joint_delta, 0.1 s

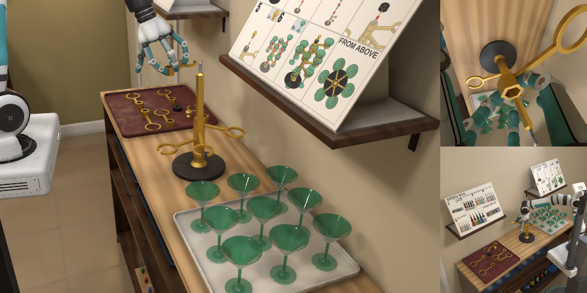R joints -39 2 110 -26 59 90, 501 236 1162, 39 -17 -90, 69 -59 41, 126, tips 0 -123 124, 21 -7 149, 26 36 146, -26 36 147, -20 -7 148. Torso joints 683. Base. Camera 351 -1014 1587, 21 85 -49, 97 -23 4

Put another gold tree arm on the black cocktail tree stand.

R541505441507568518499t500500500i482503491m500500500r500500499l517501491 B500500500
